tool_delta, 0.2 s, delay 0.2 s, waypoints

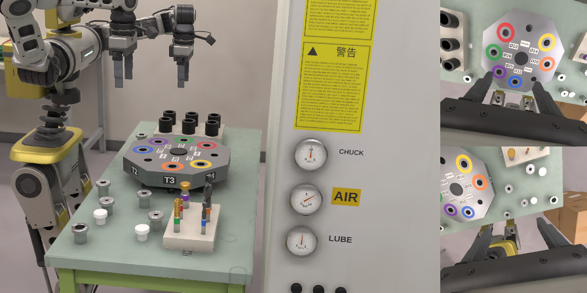R -242 379 1466, 0 100 0, -11 0 -99, 83. L -98 448 1743, 0 100 0, -10 0 -99, 74. Base. Camera 767, 2 36 93, 100 -5 0

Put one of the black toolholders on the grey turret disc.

R483577553500500525476 L474435542500500489493 B500500500
